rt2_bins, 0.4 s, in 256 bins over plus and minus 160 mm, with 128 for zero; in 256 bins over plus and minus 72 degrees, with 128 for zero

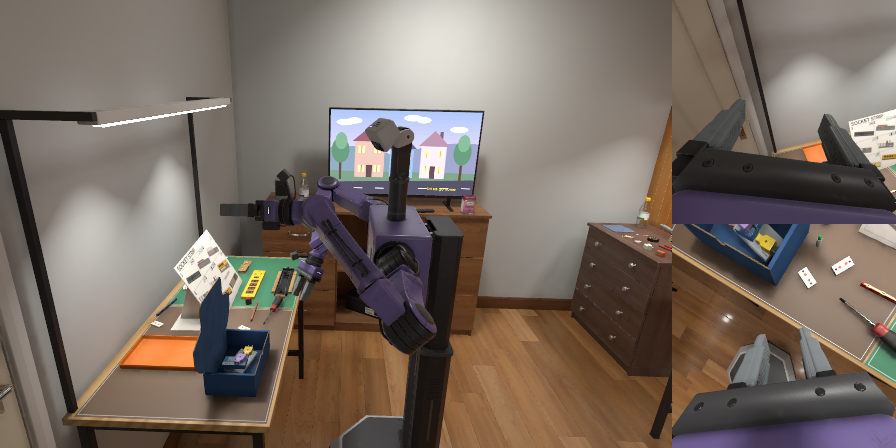R 372 -50 950, 36 30 -88, 65 -76 1, 40. L 491 326 1388, 98 -19 -6, -20 -93 -30, 94. Base. Camera 230 1291 1687, 1 -95 -32, -100 -2 2

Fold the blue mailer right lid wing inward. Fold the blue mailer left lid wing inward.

0 128 128 128 128 128 128 147 128 128 128 128 128 128 0 129 128 128
